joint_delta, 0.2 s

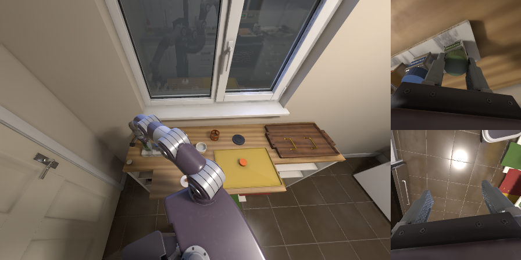R joints 60 20 33 100 0 27 -60, 237 -498 1083, 0 0 -100, 0 100 0, 94. L joints 114 70 20 43 1 47 -81, -153 675 949, 1 1 -100, -55 83 0, 41. Torso joints 892. Base. Head 67 52. Camera -31 70 1762, 25 57 -78, 92 -40 0

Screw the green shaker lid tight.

L499499501502497496228492 B500500500 E499500
